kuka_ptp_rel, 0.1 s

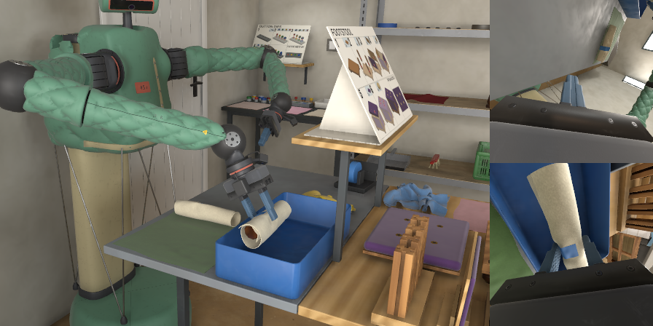R joints 99 63 -113 102 67 -52 -41, 857 -445 923, 50 0 -86, 86 0 50, 41. L joints 98 71 -117 131 -58 36 32, 542 186 940, -3 -77 -64, -2 -64 77, 0. Torso joints 661. Base. Camera 1310 -1423 1385, -44 85 -28, 88 47 2

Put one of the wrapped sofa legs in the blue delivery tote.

R: PTP_REL {A1 -0.45, A2 -0.44, A3 0.03, A4 -0.79, A5 0.03, A6 0.44, A7 -0.18}
R: GRIP(31.7)
